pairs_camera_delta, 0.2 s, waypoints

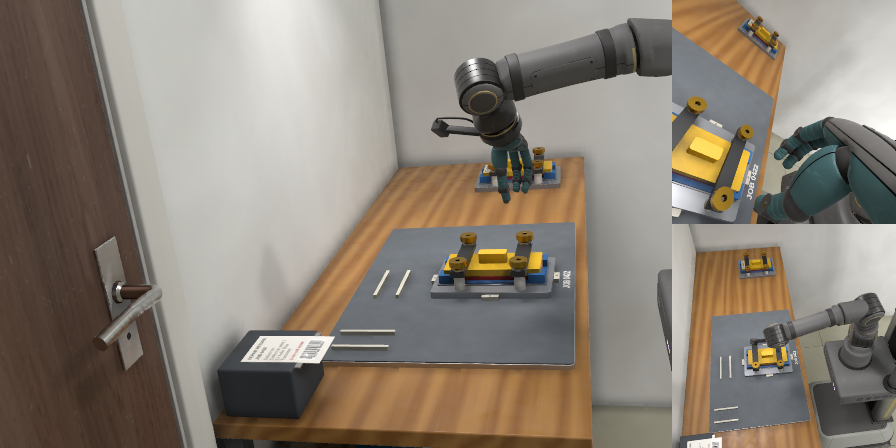R 282 -53 1271, 14 94 31, 61 -33 72, 38, tips 12 14 105, 20 64 105, 5 65 105. Base. Camera 1338, -14 -94 -31

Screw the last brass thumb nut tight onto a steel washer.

done
